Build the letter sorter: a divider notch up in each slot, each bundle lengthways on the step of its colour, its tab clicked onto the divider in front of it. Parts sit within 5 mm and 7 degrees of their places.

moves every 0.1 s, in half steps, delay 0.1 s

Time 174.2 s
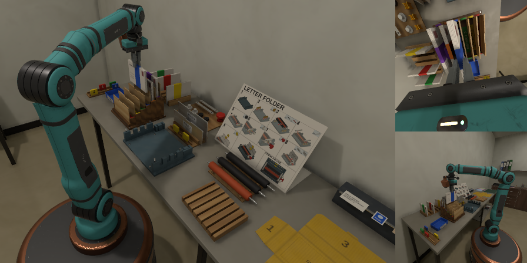C536 R437632554500600500423500436010

R500562500
R500566500
R501562498
R501548498
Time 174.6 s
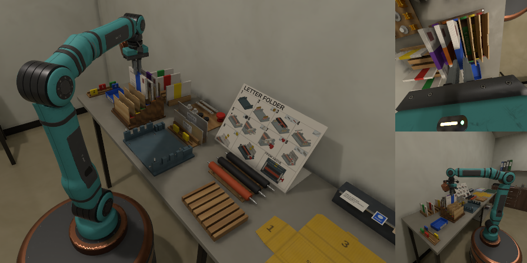C536 R437643554500600500423500436010

R501536498
R500526497
R500520497
R500512497
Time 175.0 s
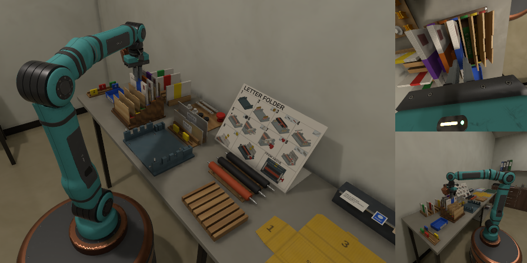C536 R437650554500600500423500436010

hold
hold
R498498499500500500510
R498498499500500500506
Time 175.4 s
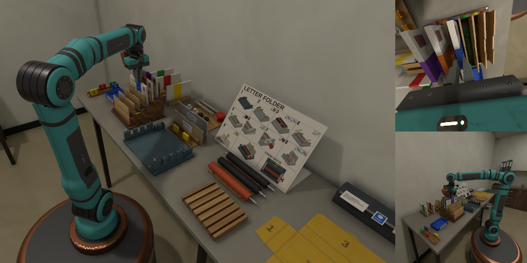C536 R437651554500600500423500436011

R498494499
R500480497
R498464499
R491442508502500501500
